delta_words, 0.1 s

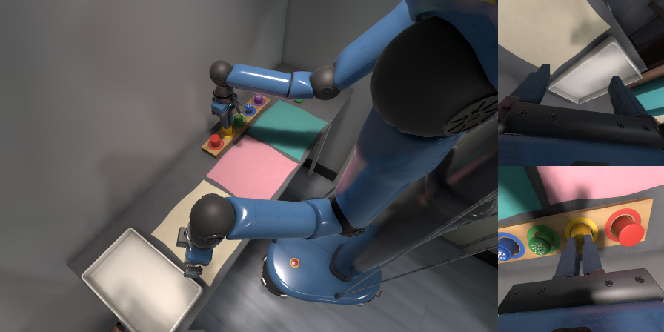R -91 675 659, -1 100 0, -58 0 -82, 13. L -137 589 154, -33 94 0, -2 0 -100, 94. Base. Camera 748, -1 83 56, 100 1 0

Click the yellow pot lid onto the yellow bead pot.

R right 1 down 14 tipaway 0 L left 3 down 1 away 1 tipaway 0 B500500500
